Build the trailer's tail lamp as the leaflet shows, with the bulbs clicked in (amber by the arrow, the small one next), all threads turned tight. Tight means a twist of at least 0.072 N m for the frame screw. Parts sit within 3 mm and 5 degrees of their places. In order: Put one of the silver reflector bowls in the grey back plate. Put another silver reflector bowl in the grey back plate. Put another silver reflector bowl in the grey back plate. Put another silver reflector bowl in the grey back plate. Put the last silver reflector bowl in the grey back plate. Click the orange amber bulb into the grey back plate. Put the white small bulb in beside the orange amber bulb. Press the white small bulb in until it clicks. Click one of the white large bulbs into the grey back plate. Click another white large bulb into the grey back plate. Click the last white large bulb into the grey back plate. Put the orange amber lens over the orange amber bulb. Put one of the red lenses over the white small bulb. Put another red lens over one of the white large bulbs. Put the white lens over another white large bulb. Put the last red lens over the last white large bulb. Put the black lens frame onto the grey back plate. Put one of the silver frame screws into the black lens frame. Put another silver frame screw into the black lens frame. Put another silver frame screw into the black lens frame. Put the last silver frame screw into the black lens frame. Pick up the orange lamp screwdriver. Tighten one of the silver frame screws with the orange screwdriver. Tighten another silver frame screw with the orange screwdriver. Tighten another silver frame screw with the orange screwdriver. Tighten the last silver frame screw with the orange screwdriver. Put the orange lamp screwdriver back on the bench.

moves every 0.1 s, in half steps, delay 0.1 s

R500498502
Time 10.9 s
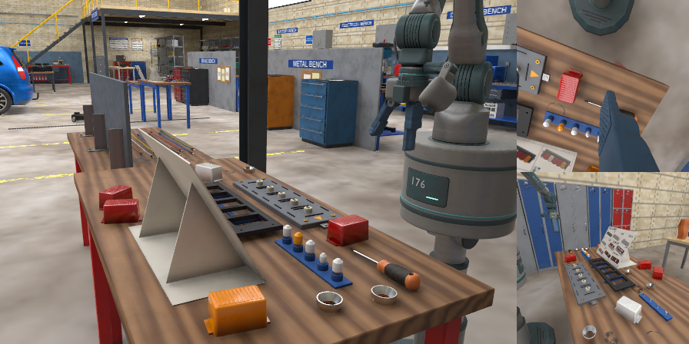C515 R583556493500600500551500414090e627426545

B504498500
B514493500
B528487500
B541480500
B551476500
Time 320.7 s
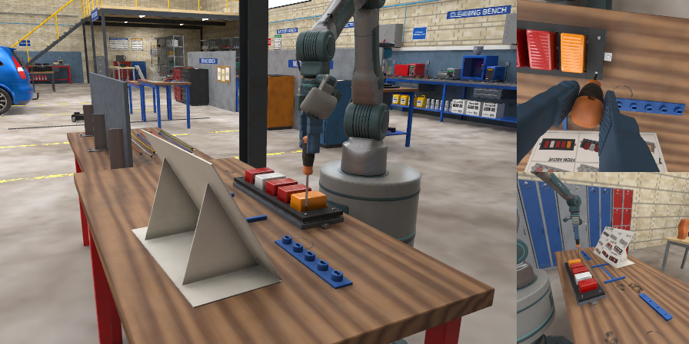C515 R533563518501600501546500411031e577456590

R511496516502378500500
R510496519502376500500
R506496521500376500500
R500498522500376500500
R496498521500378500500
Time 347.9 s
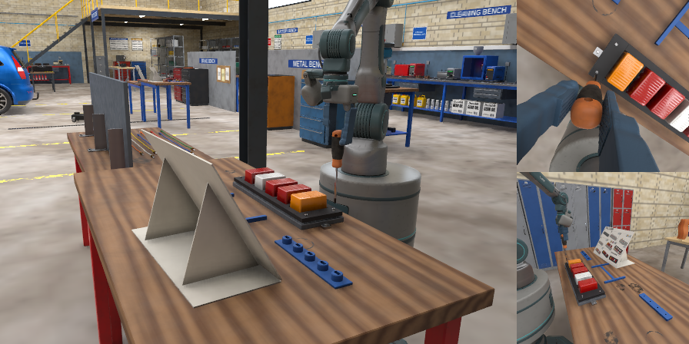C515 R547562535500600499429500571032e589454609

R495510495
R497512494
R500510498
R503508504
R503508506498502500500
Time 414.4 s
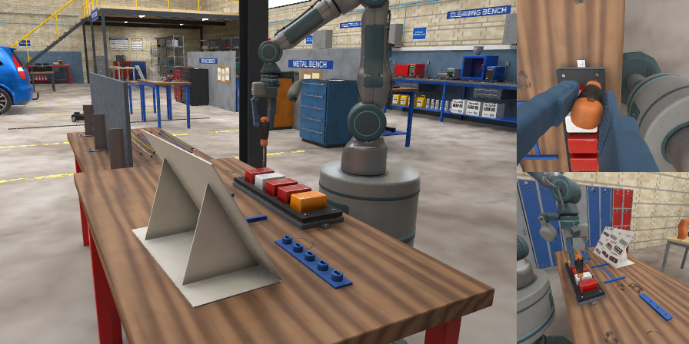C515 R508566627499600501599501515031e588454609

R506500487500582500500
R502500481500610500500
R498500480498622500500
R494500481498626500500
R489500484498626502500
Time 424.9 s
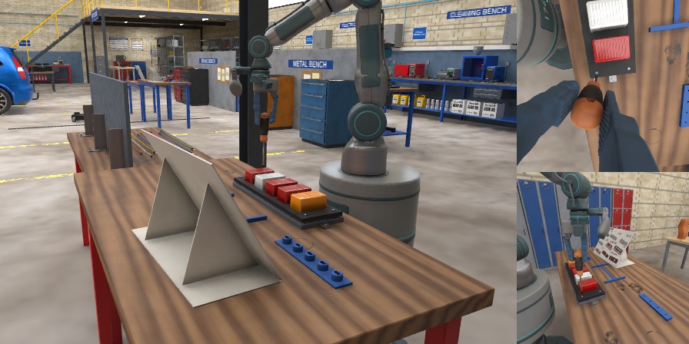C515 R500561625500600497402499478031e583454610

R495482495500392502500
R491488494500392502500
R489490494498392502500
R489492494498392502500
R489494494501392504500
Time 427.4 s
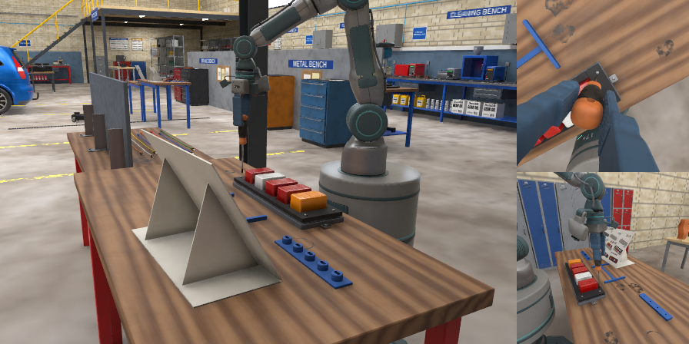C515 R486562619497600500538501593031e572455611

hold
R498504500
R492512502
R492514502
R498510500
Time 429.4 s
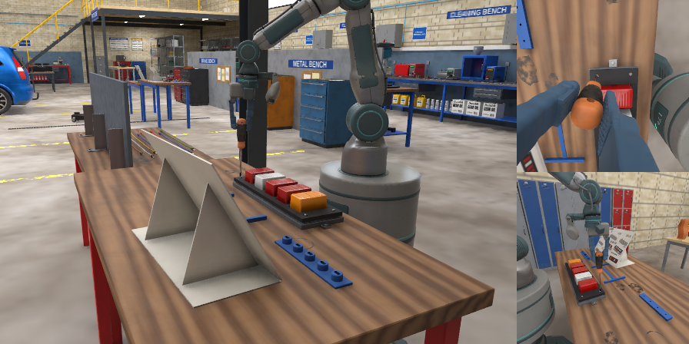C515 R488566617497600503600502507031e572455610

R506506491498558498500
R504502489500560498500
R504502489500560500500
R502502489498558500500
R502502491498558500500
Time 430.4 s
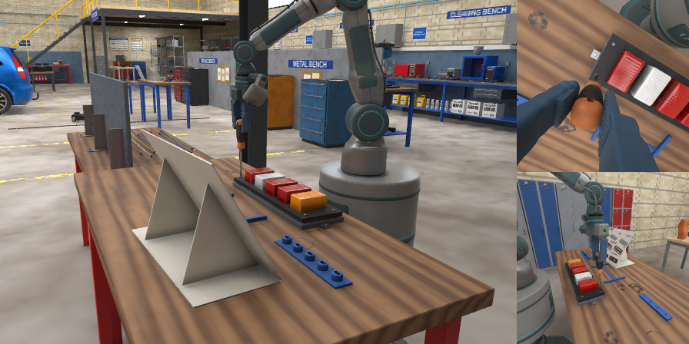C515 R487566612501600503554502416031e569456609

R495502493498558500500
R495500493498560500500
R495500495498560500500
R504498499500496500500
hold
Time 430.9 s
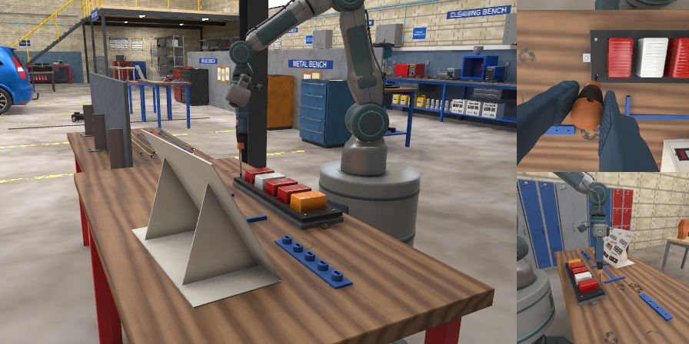C515 R485567611503600502514502401031e567456609

hold
hold
hold
R502470500500502500506
R505444495500504502500
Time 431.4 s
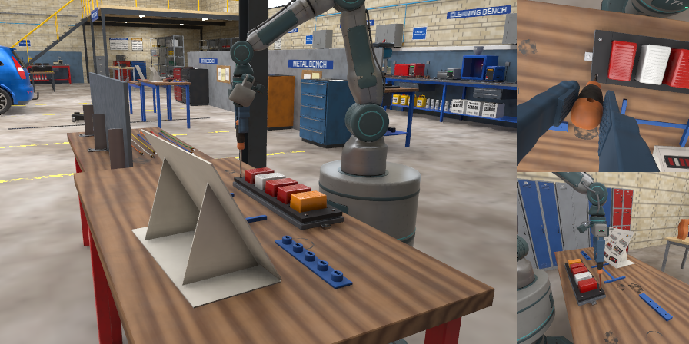C515 R486566611502600503528502404031e567456609

R520428466503510504500
R539436429505518503500
R553454394505522503500
R560476378505526503500
R563492372503528506500
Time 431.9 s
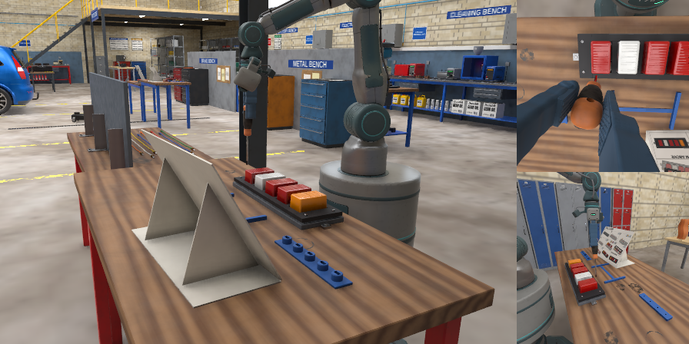C515 R493553596500600506515506401031e579454608

R565496371503530506500
R565498371501530506500
R565500371503532506500
R565500371503534507500
R565500371503534507500
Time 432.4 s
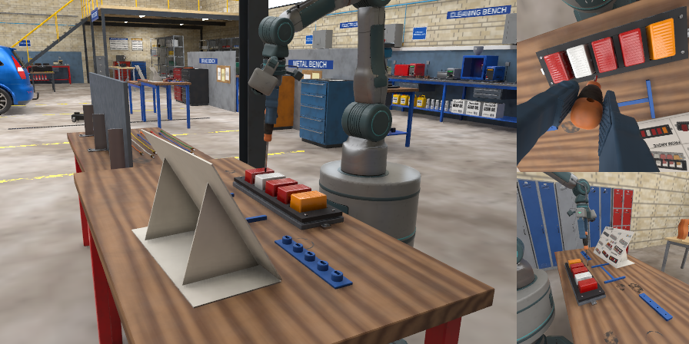C515 R509552564496599513488512402031e584454606

R565498371502534508500
R565498371502536510500
R565500371502536510500
R565500373502536510500
R565500373502536510500
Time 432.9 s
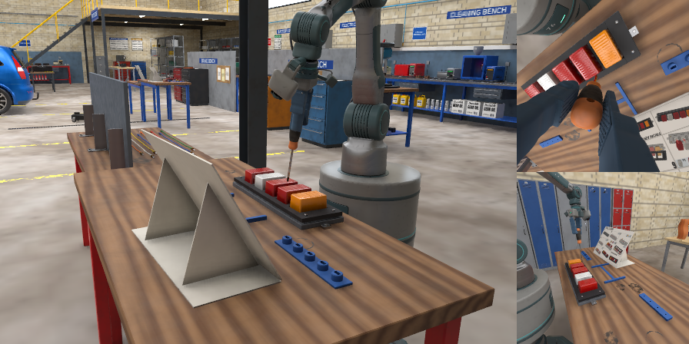C515 R526552529491598519454514412031e578456592

R565500373502534512500
R565500373502534512500
R563500374502534512500
R563500374500532510500
R561504374500530510500
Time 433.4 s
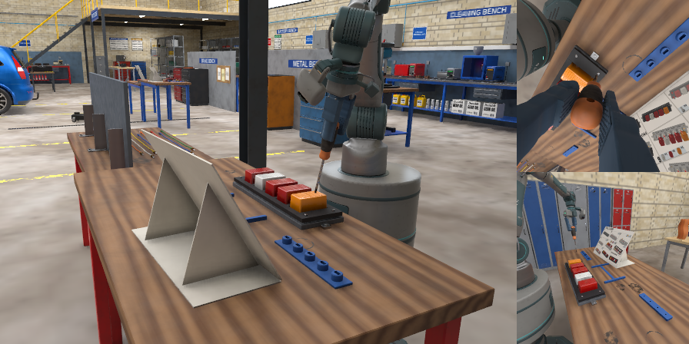C515 R542552496488596526429510430031e576464567

R562510376500530512500
R560522378502528512500
R555548394500524510500
R543574416500522510500
R524590455500518508500
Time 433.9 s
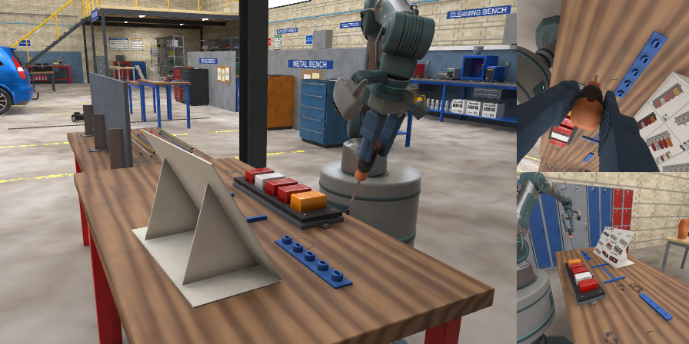C515 R555558470485594530416504446031e579477545

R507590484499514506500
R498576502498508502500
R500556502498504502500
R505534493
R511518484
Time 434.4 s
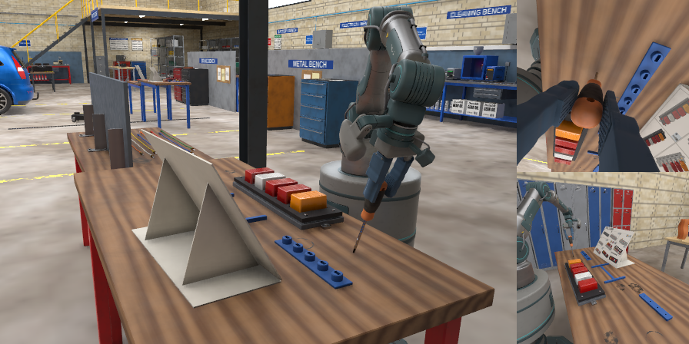C515 R556577465484593532411500454031e579486535

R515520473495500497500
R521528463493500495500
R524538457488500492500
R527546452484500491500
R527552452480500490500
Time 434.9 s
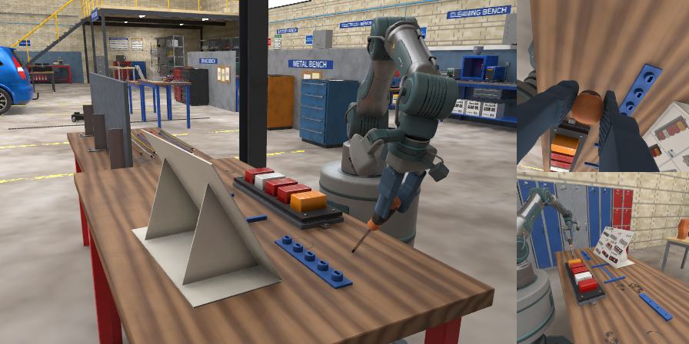C515 R561583456486595528411500455032e580493529

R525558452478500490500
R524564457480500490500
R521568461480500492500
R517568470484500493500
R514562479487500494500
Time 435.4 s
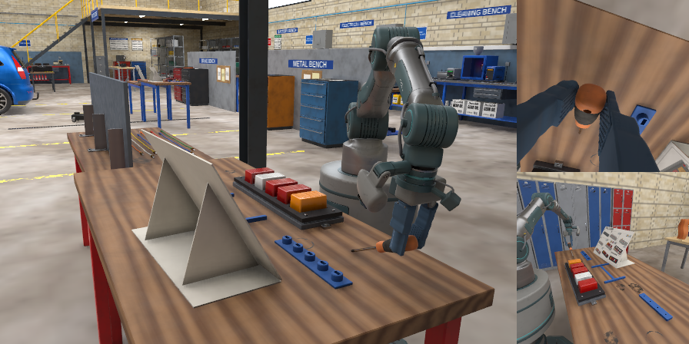C515 R567601444494599512411500455032e581500524

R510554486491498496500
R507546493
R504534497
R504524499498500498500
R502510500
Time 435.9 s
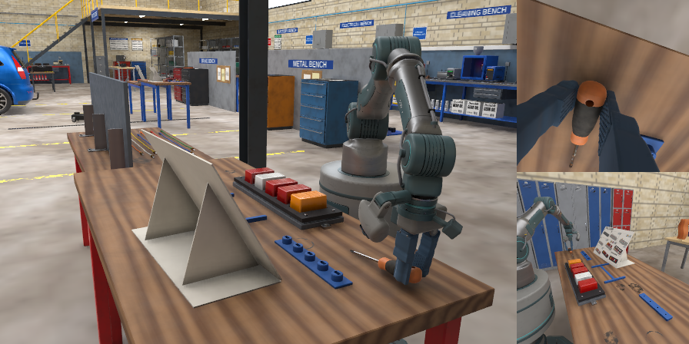C515 R569612442495600509411500454031e581505521

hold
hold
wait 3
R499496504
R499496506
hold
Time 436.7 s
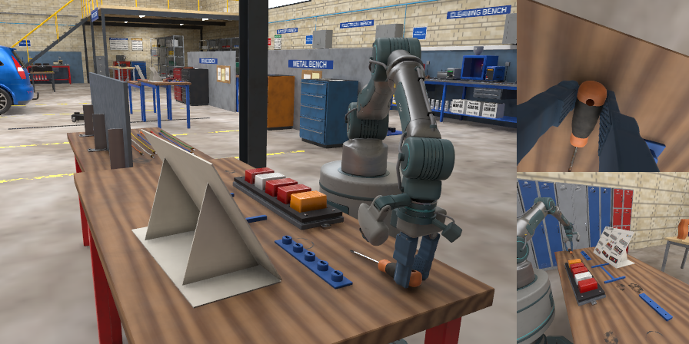C515 R569613442496600508411500454031e580505521

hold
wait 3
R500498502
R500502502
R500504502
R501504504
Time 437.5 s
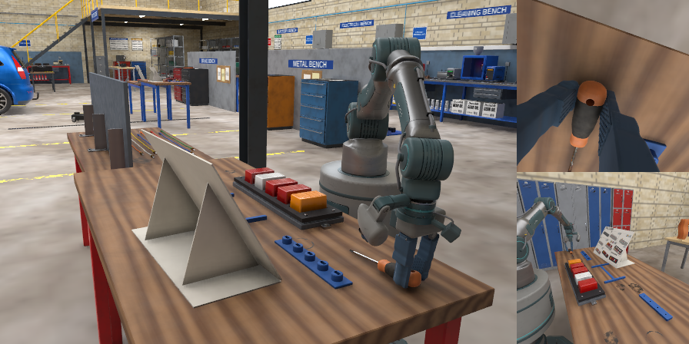C515 R568613442496600508411500454031e580505521

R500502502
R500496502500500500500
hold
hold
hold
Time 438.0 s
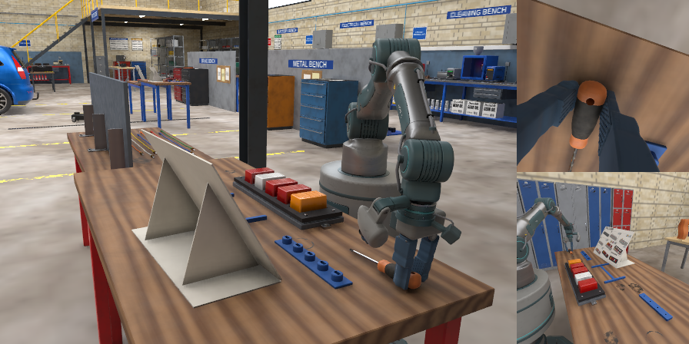C515 R568614442496600508411500454031e580506521

R501496504
hold
R501496504498500500515
hold
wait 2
R500496502
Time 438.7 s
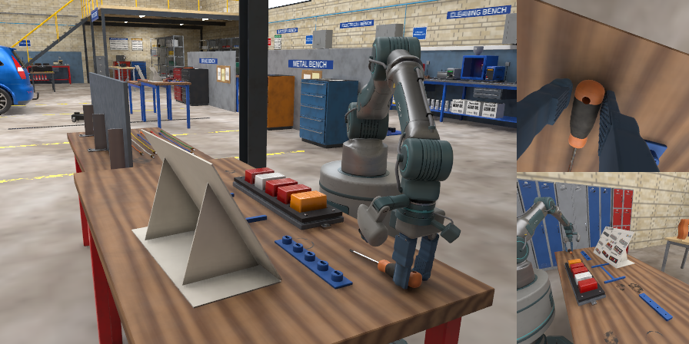C515 R568613442496600507411500454046e580505521

R500480502
R498456500
R498424500
R498400502498500498500
R501384504495500497500
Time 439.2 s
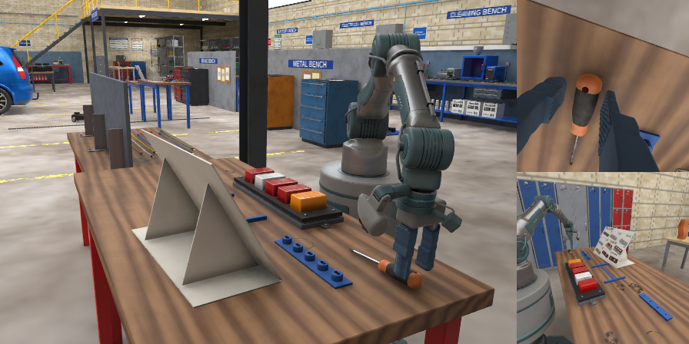C515 R568606441496600507411500454046e580502523

R501378506493500497500
R502382512493500497500
R505394524493500497500
R508428543495500497500
R509464559497500496500
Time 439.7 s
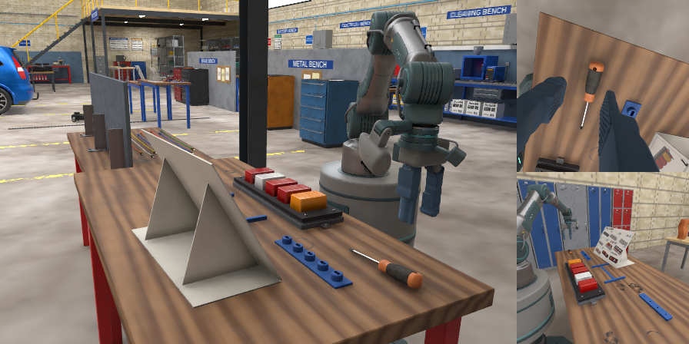C515 R568578443498600502411499454046e581488534

R508498553498500498500
R505512538
R504514520
hold
hold
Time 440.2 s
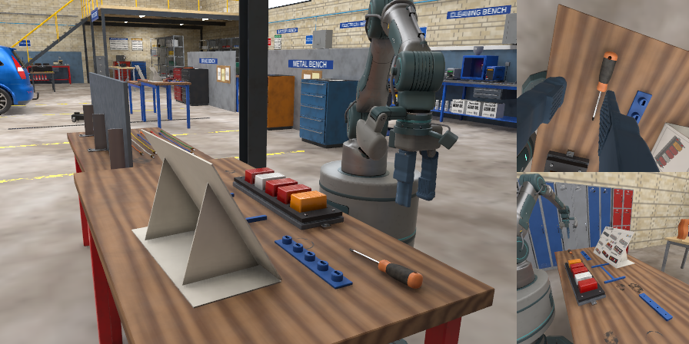C515 R570576454500600500411500454046e581479543

hold
hold
hold
hold
hold
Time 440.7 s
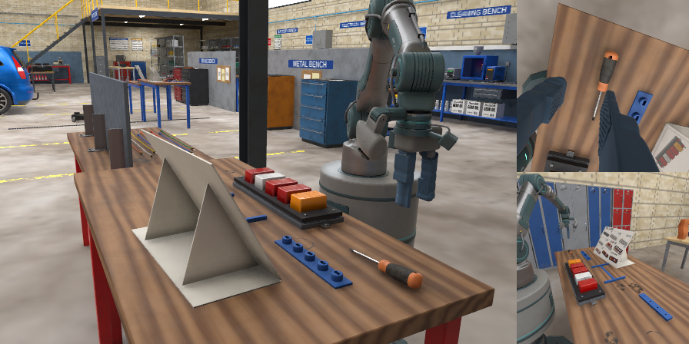C515 R570576454500600500411500454046e581479542

hold
hold
hold
hold
hold
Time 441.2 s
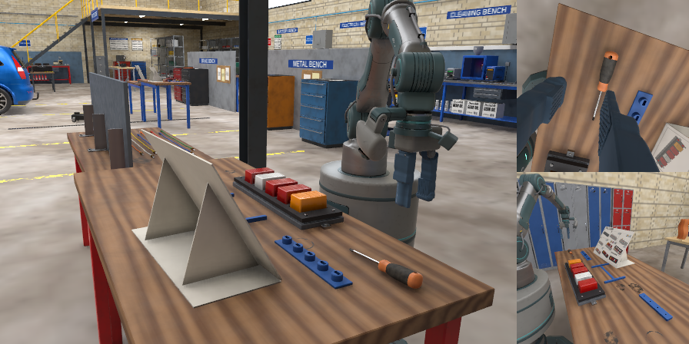C515 R570576454500600500411500454046e581479542

done
